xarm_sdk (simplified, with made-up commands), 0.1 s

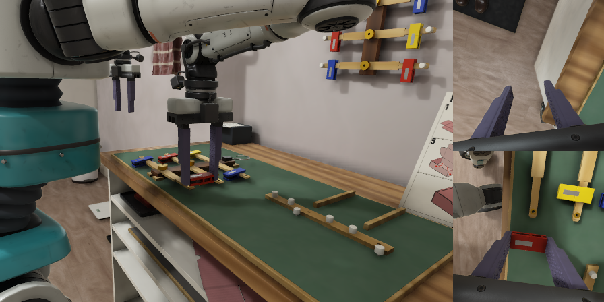R 286 -222 68, 1 -1 -100, 96 -30 1, 58. L 523 412 140, 0 0 -100, 24 -97 0, 54. Base. Camera -180 -663 279, 76 61 -23, 63 -78 4
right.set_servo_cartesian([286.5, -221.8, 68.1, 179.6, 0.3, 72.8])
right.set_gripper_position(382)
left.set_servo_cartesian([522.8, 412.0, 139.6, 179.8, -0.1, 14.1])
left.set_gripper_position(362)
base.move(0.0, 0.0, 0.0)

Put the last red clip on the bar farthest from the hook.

right.set_servo_cartesian([282.5, -209.0, 66.6, 180.0, 0.1, 75.1])
right.set_gripper_position(330)
left.set_servo_cartesian([522.6, 411.7, 139.7, 179.7, -0.1, 14.1])
base.move(0.3, 0.0, 0.0)
